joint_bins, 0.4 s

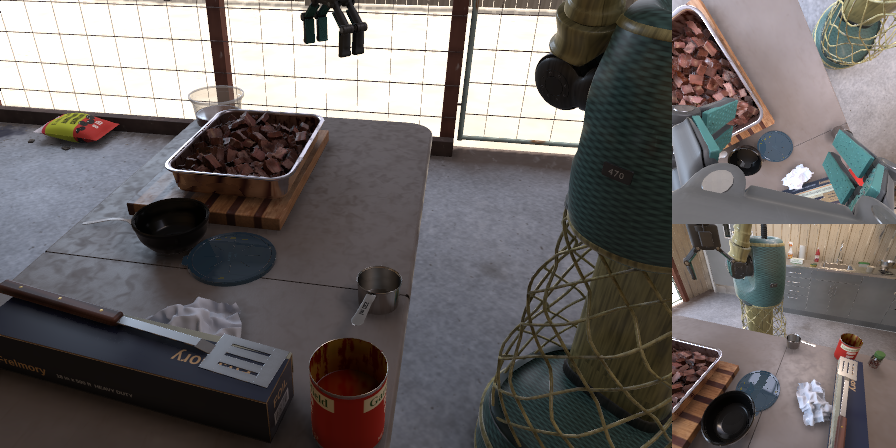R joints 164 -15 -37 112 23 -66 -44, 569 -419 1232, 0 0 -100, 0 100 0, 112. Torso joints 600. Camera 1166 495 1507, -47 -71 -53, -83 55 -1

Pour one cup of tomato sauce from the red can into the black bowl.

129 126 133 129 125 130 131 255 129
